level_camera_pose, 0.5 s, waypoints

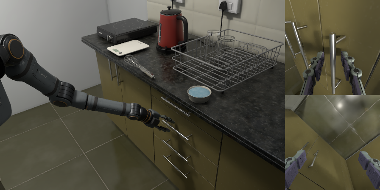R 13 585 203, 0 100 0, 19 0 98, 106. L 82 800 982, 72 63 28, 53 -77 36, 38. Camera 837, -4 53 85, 100 7 0
R503646301500600500519500598106 L520700496572563528553423536038

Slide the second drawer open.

L519700495572563528553423536000
